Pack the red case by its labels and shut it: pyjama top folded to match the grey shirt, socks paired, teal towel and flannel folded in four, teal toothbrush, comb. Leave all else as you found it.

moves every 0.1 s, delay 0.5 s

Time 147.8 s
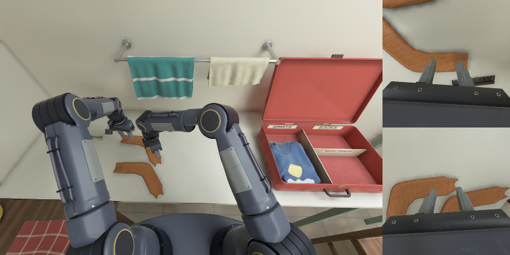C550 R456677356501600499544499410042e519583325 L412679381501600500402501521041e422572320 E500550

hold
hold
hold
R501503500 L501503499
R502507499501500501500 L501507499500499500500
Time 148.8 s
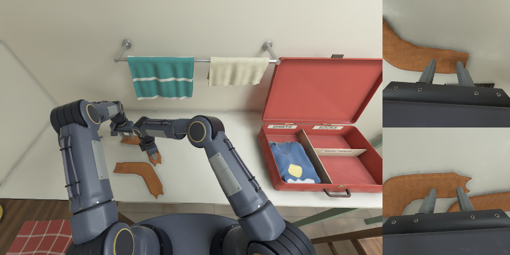C550 R450688359500600500550500413042e512594325 L410688386500600500400500509041e422581324 E500550

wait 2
R501500500 L501499499
R501501500 L501501499
R501502499 L501502499
R501502499 L501502499
R501502499 L501501499
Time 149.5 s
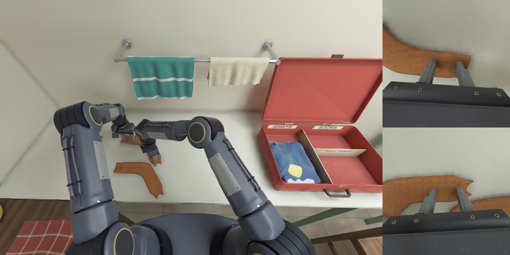C550 R451691358500600500550501413042e512595325 L410691386500600500400500508041e422583325 E500550

R501502499 L501501499501500500497
R501502499500500500497 L501502499501500500508
R501502499 L501502499500500500500
hold
R501501499500500500496
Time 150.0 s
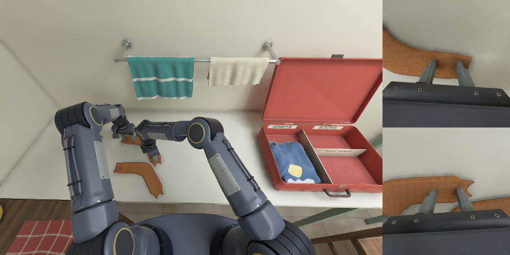C550 R451692359500600500550501414042e512596325 L410692386500600500400500508041e422584325 E500550

hold
hold
hold
hold
R501501499500500500497 L501502499500500500495
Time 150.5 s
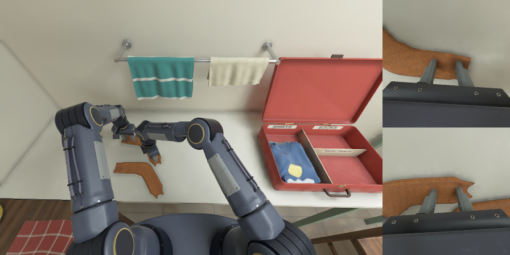C550 R451693359500600500550500413038e511597326 L410693386500600500400500508039e422584326 E500550

R500502500 L502502499
R500502501500500500494 L503501499500500500490
R500502501 L504502498
R500502501500500500494 L504502498500500500490
L503501498500500500493
R500502500500500500495 L504501498499500500490
R500502501 L504502498
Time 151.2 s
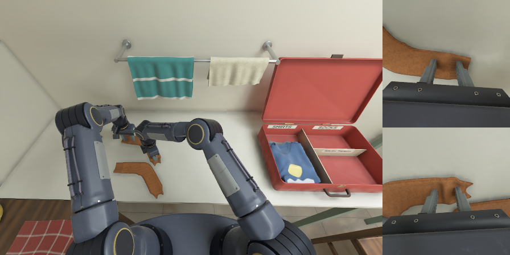C550 R450693359500600500550500413030e511598326 L410693386500600501400500508039e422584326 E500550

R500501501500500500494 L504502498500500500490
R500502501 L503502498500500500490
R500502500500500500494 L503502498500500500490
R500502500500500500494 L504502498500500500490
R500502501 L504501498500500500490
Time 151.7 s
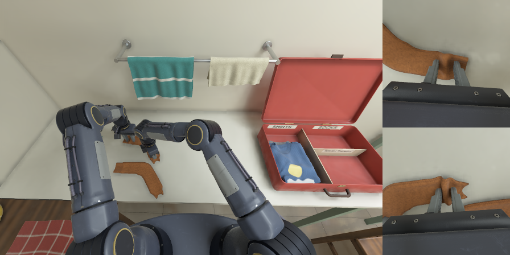C550 R450693360500600500550500413019e511599325 L411693386500600500400500508029e422584326 E500550

R500502501 L503502498499500500494
R500502500 L503502498499500500495
L503502498500500500495
hold
hold
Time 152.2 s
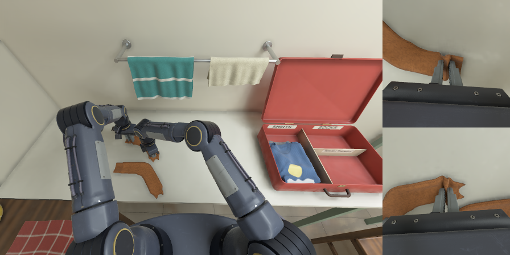C550 R449693361500600500550500413005e510600325 L412693386500600501400500508010e423584326 E500550

hold
L501501498500500500490
hold
hold
hold
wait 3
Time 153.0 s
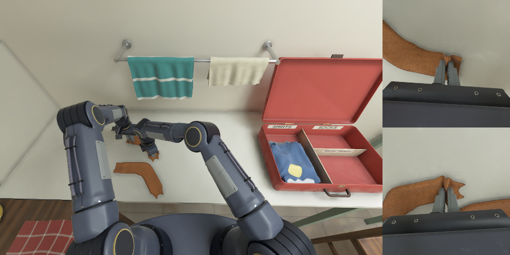C550 R449693362500600500550500413005e509600325 L413693386500600501400500508004e423583326 E500550

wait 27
R501501499 L501500498
R501496497 L501495497499500500500
R501489496 L501488496
R502483495500500501495 L501482495
R502479494 L502480493
R502480492 L502479492
R502481491 L502480491499500499500
R503482490500499499500 L502482489
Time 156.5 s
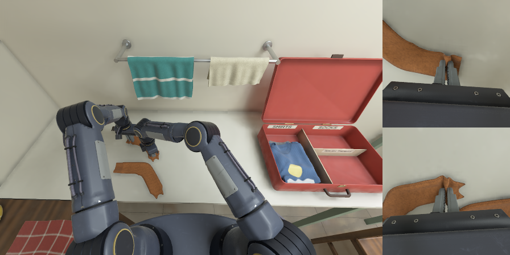C550 R449693361500600500550500413005e510600325 L413692385500600500400500508004e424583326 E500550

R504484489500498499500 L503484488500499500500
R505485487500497500500 L504485486500497501500
R507486486500496500500 L506486484500496500500
R510489483500495500500 L508488482499495500500
R511491480500495500500 L510490479499495500500
